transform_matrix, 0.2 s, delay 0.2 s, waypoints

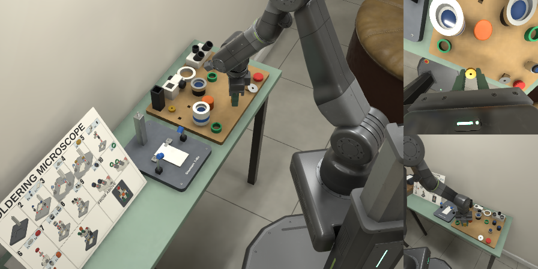R 408 261 74, 1 -1 -100, 99 -12 1, 24. Base. Camera -688 505 1236, 63 -8 -77, -13 -99 -1
matrix: 0.119 0.993 0.010 0.408 0.993 -0.119 -0.005 0.261 -0.004 0.011 -1.000 0.074; gripper: 0.024
base: 0.000 0.000 0.000

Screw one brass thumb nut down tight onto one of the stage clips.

matrix: 0.120 0.993 0.008 0.388 0.993 -0.119 -0.007 0.294 -0.006 0.009 -1.000 0.104; gripper: 0.017
base: -0.001 0.000 0.000
